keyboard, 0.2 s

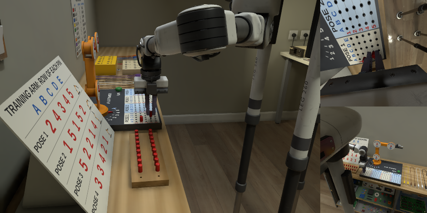R -28 374 883, 0 100 1, 99 0 11, 10. Camera 430, 0 37 93, 100 -1 0

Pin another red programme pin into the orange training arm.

> f9 x10
